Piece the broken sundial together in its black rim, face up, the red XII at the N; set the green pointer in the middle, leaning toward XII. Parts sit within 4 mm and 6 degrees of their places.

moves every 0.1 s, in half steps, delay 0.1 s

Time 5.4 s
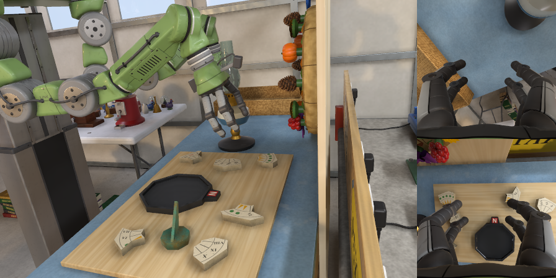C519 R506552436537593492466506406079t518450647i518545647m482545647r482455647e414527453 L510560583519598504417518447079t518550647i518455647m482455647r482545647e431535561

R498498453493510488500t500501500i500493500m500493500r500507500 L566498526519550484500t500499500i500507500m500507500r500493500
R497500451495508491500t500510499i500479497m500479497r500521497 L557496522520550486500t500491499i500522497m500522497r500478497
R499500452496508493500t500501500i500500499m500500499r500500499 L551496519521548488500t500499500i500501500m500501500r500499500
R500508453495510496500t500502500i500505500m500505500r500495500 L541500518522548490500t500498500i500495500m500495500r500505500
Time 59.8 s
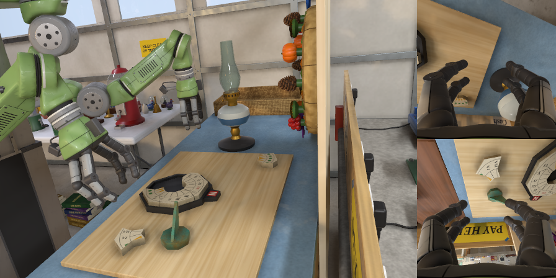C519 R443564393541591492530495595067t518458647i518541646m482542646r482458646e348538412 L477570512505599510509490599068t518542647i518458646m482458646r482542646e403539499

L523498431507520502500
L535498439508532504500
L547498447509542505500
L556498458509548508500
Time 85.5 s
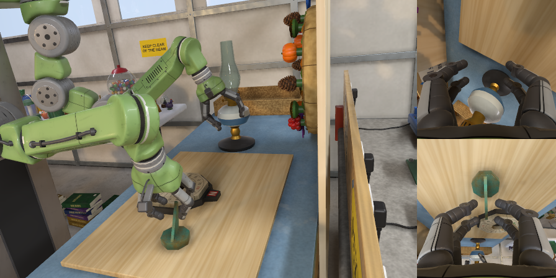C519 R466584399506591542401499516030t518477647i518523647m482523646r482478646e389529397 L506569501542591502410542506067t518542647i518458646m482458646r482542647e412550498

R497534500t500503500i500497500m500498500r500502500
R497522500t500505500i500495500m500495500r500504500
R497510500t500505500i500495500
Rt500505500i500495500m500495500r500504500
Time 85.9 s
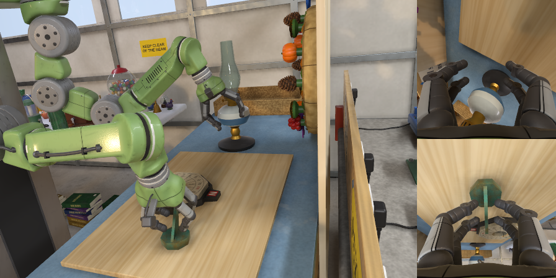C519 R467591399506591541401499516025t518480647i518521647m482521646r482479646e389531397 L506569501542591502410542506067t518542647i518458646m482458646r482542647e412550498

R496500498t500505500i500495500m500495500r500504500
Rt500505500i500495500m500495500r500504500
R497498500t500505500i500495500m500495500r500504500
Rt500505500i500495500m500495500r500504500
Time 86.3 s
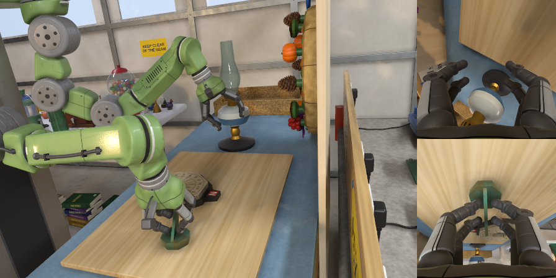C519 R466592399506591541401499516013t518486647i518515647m482515646r482484646e389532397 L506569501542591502410542506067t518542647i518458646m482458646r482542647e412550498

Rt500505500i500495500m500495500r500504500
Rt500501500i500494500m500495500r500504500
Ri500494500m500495500r500504500
Ri500499499m500495500r500504500
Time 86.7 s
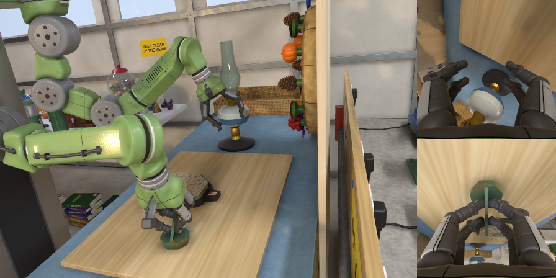C519 R467592399506591541401499516004t518490647i518510647m482510647r482488646e389532397 L506569501542591502410542506067t518542647i518458646m482458646r482542647e412550498

Rt500504498i500495497m500496498r500503498
Rt500512495i500486493m500488494r500513494
Rt500517492i500478489m500480488r500521489
Rt500518491i500476487m500477487r500524488
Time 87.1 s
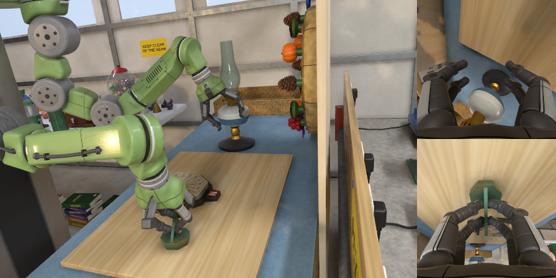C519 R466592399506591541401499516002t518491647i518508646m482508646r482490646e389532397 L506569501542591502410542506067t518542647i518458646m482458646r482542647e412550498

Ri500476487r500523488
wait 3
R496496498
hold
hold
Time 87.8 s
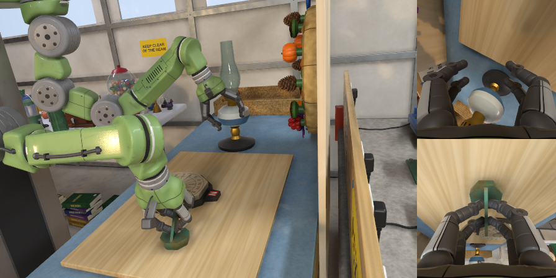C519 R466592399506591541401499516000t518492646i518508646m482507646r482491646e389532397 L506569501542591502410542506067t518542647i518458646m482458646r482542647e412550498

hold
R497490500
R497482500
R495466504499504498500
R496450511500510500500
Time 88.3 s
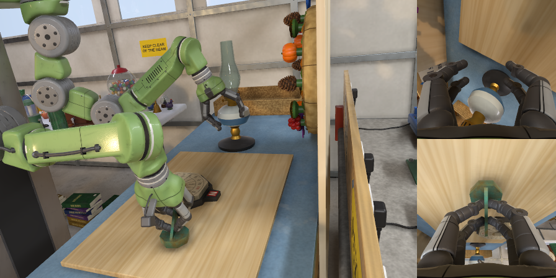C519 R466590399506591541401500516000t518492646i518508646m482507646r482491646e389531397 L506569501542591502410542506067t518542647i518458646m482458646r482542647e412550498

R495448525502526499500
R494458536500540500500
R491476549500550500500
R494490555500556500500
